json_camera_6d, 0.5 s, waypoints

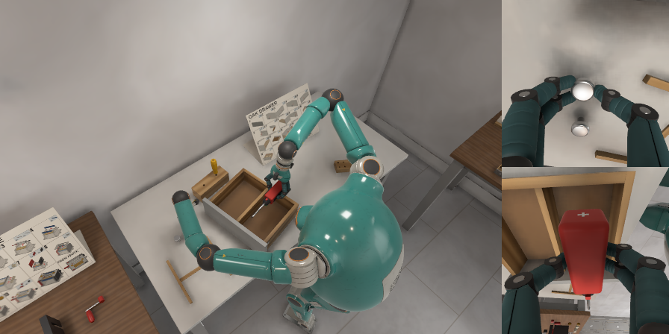R 106 108 1403, -15 74 65, 78 50 -38, 35, tips 0 -26 144, 12 26 146, -12 26 146. L -287 274 1511, 1 61 80, 78 50 -38, 20, tips 0 18 144, 12 -20 146, -12 -19 146. Base. Camera 1403, -2 -60 -80
{"right": {"position": [0.106, 0.108, 1.403], "rotation": [0.612, -0.450, 0.650, 0.776, 0.500, -0.385], "gripper": 0.035, "thumb": [0.000, -0.026, 0.144], "index": [0.012, 0.026, 0.146], "middle": [-0.012, 0.026, 0.146]}, "left": {"position": [-0.287, 0.274, 1.511], "rotation": [0.626, -0.623, 0.469, 0.780, 0.495, -0.383], "gripper": 0.020, "thumb": [0.000, 0.018, 0.144], "index": [0.012, -0.020, 0.146], "middle": [-0.012, -0.019, 0.146]}, "base": [0.000, 0.000, 0.000]}

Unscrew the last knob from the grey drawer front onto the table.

{"right": {"position": [0.106, 0.107, 1.402], "rotation": [0.612, -0.449, 0.651, 0.776, 0.500, -0.385], "gripper": 0.020, "thumb": [0.000, 0.017, 0.120], "index": [0.012, -0.010, 0.130], "middle": [-0.012, -0.011, 0.130]}, "left": {"position": [-0.287, 0.282, 1.520], "rotation": [0.626, -0.623, 0.470, 0.780, 0.495, -0.383], "gripper": 0.005, "thumb": [0.000, -0.016, 0.124], "index": [0.012, 0.008, 0.133], "middle": [-0.012, 0.010, 0.132]}, "base": [0.000, 0.000, 0.000]}
